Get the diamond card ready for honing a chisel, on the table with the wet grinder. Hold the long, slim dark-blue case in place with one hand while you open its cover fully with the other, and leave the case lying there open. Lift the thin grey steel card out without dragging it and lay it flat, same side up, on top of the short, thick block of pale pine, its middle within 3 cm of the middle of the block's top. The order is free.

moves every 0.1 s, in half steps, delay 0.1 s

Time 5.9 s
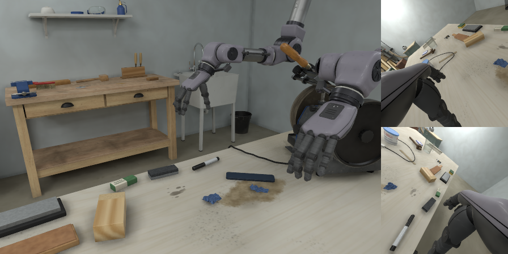C519 R504566498500600500415500447096t515488623i526605624m505606625r484606622l460602603e599518542 L566568387500600500585500553096t515512623i526395624m505394625r484394622l460398603e649515449

hold
Lt507496501i500497499m500499500
Lt537474501i501491496m500491499r500496499
Lt558443487i503475486m500478495r499486495l499495497
Lt550418467i504468477m500461483r497472485l498490493
Lt510412453i504470476m500465479r497469480l496483486
Lt485439464i502485485l496484484
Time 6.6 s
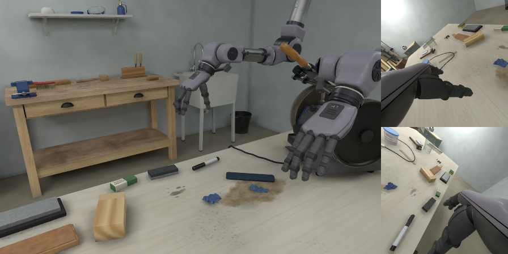C519 R504566498500600500415500447096t515488623i526605624m505606625r484606622l460602603e599518542 L566568387500600500585500553074t574460612i528373613m505370620r482379616l459393600e649515449

Lt479469482i500496496m500491491l498493493
Lt488491496i500502502m500498499
Lt495506506i497525519m500520515r501511508l500499499
Lt492521512i494559528m500575520r505551520l505523513
Lt482535511i492580520m500602485r508590498l513562508
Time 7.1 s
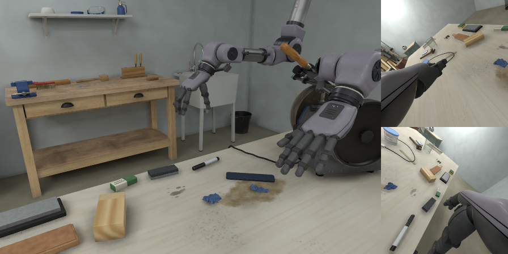C519 R504566498500600500415500447096t515488623i526605624m505606625r484606622l460602603e599518542 L566568387500600500585500553029t559399576i530362603m505348604r480358601l457382590e649515449

Lt470544502i494566505m500580455r507585460l516577477
Lt470538495m500535454r503548447l510553458
Lt481523493m500506478l503519466
Lt491510495i500502499m500501494
Lt492504495i500497501m500500498l500500495
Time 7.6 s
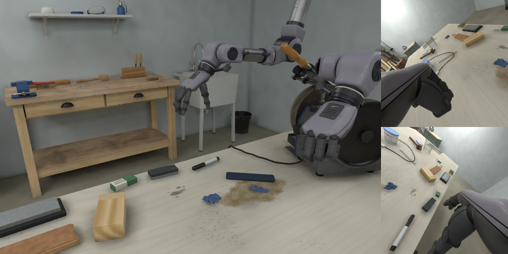C519 R504566498500600500415500447096t515488623i526605624m505606625r484606622l460602603e599518542 L566568387500600500585500553000t530452586i520455624m505456576r489459569l473462565e649515449

Rt507504501i500503499m500501500 Lt497501498l500500496
Rt537527501i501509496m500509499r500504499 Lt498501498
Rt558557487i503525486m500522495r499514495l499505497
Rt550582467i504532477m500539482r497528485l498510493
Rt510587453i504530476m500535479r497531480l496517486
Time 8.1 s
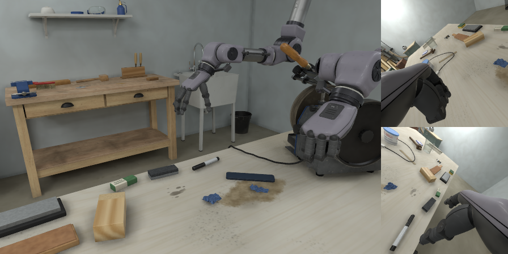C519 R504566498500600500415500447088t552512624i527615620m505617624r483612620l460603603e599518542 L566568387500600500585500553000t521456581i520452625m505456574r489460567l473462560e649515449

Rt485561464i502515485m500522484l496516484
Rt480530482i501504496m500507493r499509492l498507493
Rt489508497i500498502m500499500
Rt495494506i497475519m500478514r501491507l500501499
Rt491479512i494441528m500426517r505451520l505477513
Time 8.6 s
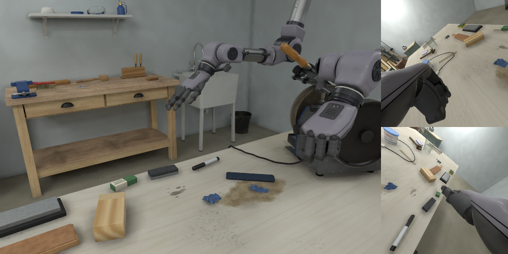C519 R504566498500600500415500447030t561600576i530639602m505651604r480642601l457618590e599518542 L566568387500600500585500553000t521456580i520452625m505456574r489460567l473462560e649515449

Rt482465511i492420520m500400483r508410499l513438508
Rt470456501i494434505m500422455r507414461l516423477
Rt472464494r503450447l510447458
Rt480478493l503481466
Rt489490496i500498499m500499494
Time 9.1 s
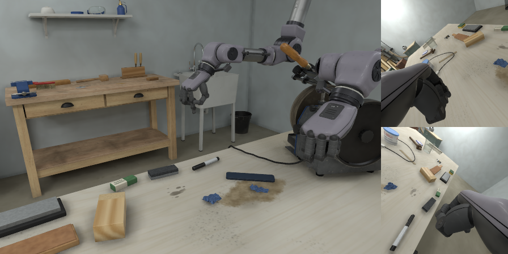C519 R504566498500600500415500447000t533555587i521549625m505545580r489541578l473540575e599518542 L566568387500600500585500553000t521456580i520452625m505456574r489460567l473462560e649515449

Rt492498495r500500497l500500495
Rt498499497l500500496 B501498500
Rt499499498i500499500 B505494500
Ri500498500 B510489499
Ri500499500 B514483499
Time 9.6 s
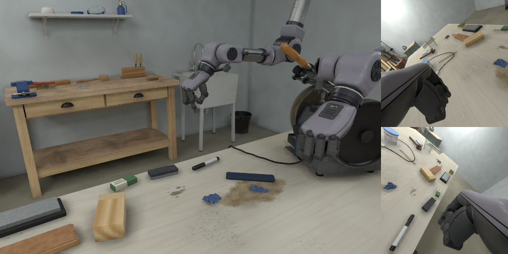C519 R504566498500600500415500447000t521545580i520547624m505544574r489540566l473538560e598518542 L565568387500600500585500553000t521456580i520452625m505456574r489460567l473462560e648515450

Ri500501500 B519477499
B523472499
B527467499
B531462498
Ri500502501 B534459498
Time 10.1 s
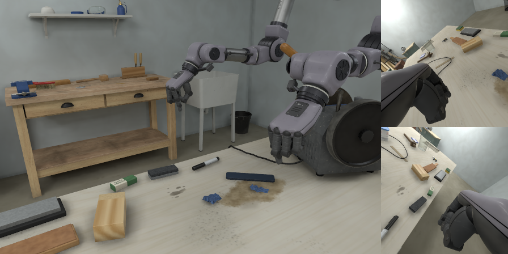C519 R487566504500600500415500448000t521544580i520545624m505544574r489540566l473538560e582518548 L548568393500600500585500552000t521456580i520452625m505456574r489460567l473462560e632515455

B537456498
B540452498
B542449498
B544446498
B545445498
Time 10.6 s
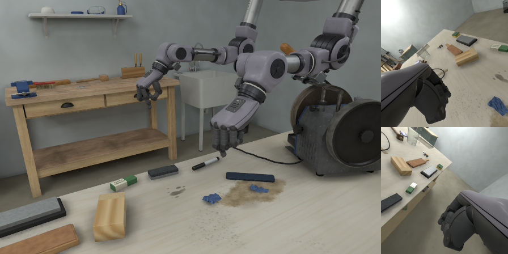C519 R456566516500600500414500448000t521544580i520547625m505544574r489540566l473538560e551518559 L517568404500600500586500552000t521456580i520452625m505456574r489460567l473462560e601515466

B546445497
B546445497
B546445498
B544446498
B542449498
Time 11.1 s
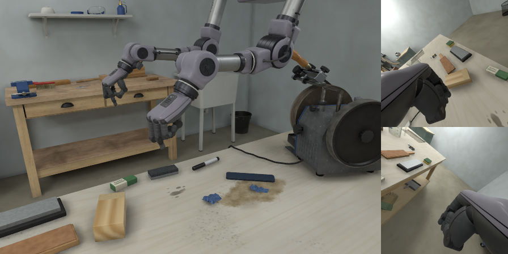C519 R419566531500600500414500449000t521544580i520547625m505544574r489540566l473538560e515518573 L478568418500600500586500551000t521456580i520452625m505456574r489460567l473462560e563515479

B541450498
B540452498
B536456498
B532461498
B529465498
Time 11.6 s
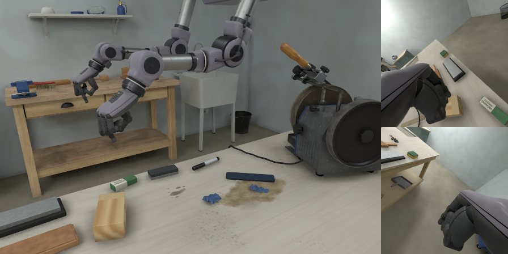C519 R386566544500600500414500450000t521544580i520547625m505544574r489540566l473538560e482518585 L444568431500600500587500550000t521456580i520452625m505456574r489460567l473462560e530515491

B526469498
B522473499
B518479499
B513485499
B508490500
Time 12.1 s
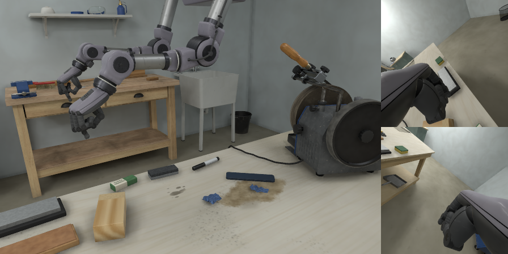C519 R367566552500600500413500450000t521544580i520547625m505544574r489540566l473538560e463518593 L424568439500600500587500550000t521456580i520452625m505456574r489460567l473462560e510515498

hold
hold
hold
R509512489499492497500 L502516515503510502500
R518526478498484496500 L503532534506520501500
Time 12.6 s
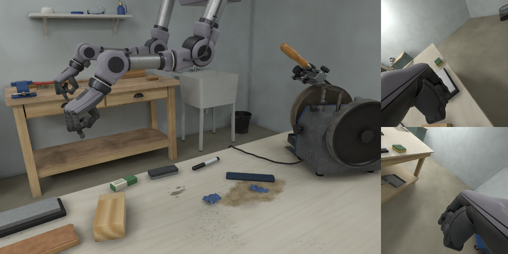C519 R364566553500600500413500450000t521544580i520547625m505544574r489540566l473538560e460518594 L422568440500600500587500550000t521456580i520452625m505456574r489460567l473462560e507515500

R527534470496478495500 L508540542508526502500
R531536467494476494500 L506542548508528507500
R533536464493474496500 L509544552508528510500
R538540460490472497500 L507544558510530511500
R540538456490472497500 L509542559511530513500
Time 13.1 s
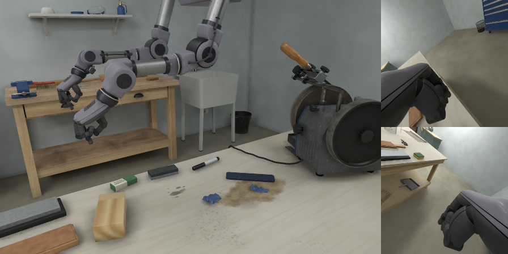C519 R371575545505600497425501434000t521544580i520547625m505544574r489540566l473538560e461518592 L423579452496600507596502528000t521456580i520452625m505456574r489460567l473462560e511517502

R543538456489472498500 L511540560509530517500
R544536454487472499500 L512536561507528520500
R547536453486472501500 L511534563506526522500
R547532453485472502500 L511528560504524524500
R548530452483474501500 L511524556503522525500
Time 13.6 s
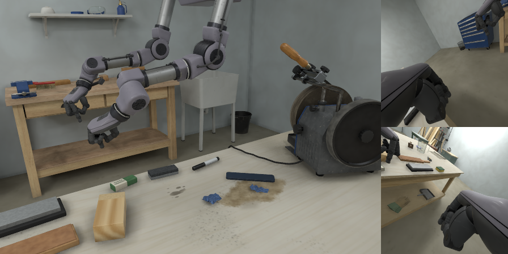C519 R382584533508599489443495418000t521544580i520547625m505544574r489540566l473538560e462517588 L425588467485598515599514504000t521456580i520452625m505456574r489460567l473462560e518519504

R547526453482478503500 L513522552503516525500
R546524455483480506500 L511518551501512526500
R547522456483482506500 L512514547499510525500
R542518457484484507500 L511510539500508523500
R538514460484486507500 L511506532497504524500
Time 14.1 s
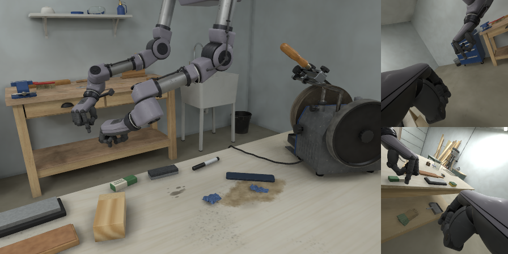C519 R396592518507596474465478409000t521544580i520547625m505544574r489540566l473538560e464517585 L428595484464591520592538488000t521456580i520452625m505456574r489460567l473462560e525520506

R537512462484488507500 L512506531497500521500
R536510468487490506500 L510504527498498520500
R530508469487492506500 L509504520497498517500
R527508474488494504500 L510502515496496514500
R522506478491494504500 L509502512496496511500
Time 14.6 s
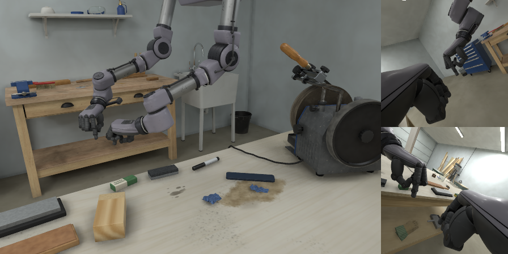C519 R406596508505592462477464410000t521544580i520547625m505544574r489540566l473538560e465517583 L430596491448584517583554486000t521456580i520452625m505456574r489460567l473462560e531521508

R513504487493496503500 L505500508498498508500
R504500493
hold
L500500500
hold
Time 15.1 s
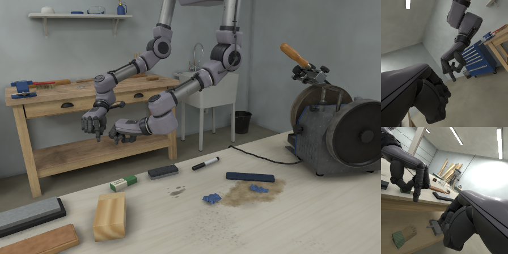C519 R409596505503591458480459411000t521544580i520547625m505544574r489540566l473538560e465516582 L430596493443581514580559486000t521456580i520452625m505456574r489460567l473462560e533521508

B500499504
L500500500 B501498510
B501497518
B500495526
B500494533
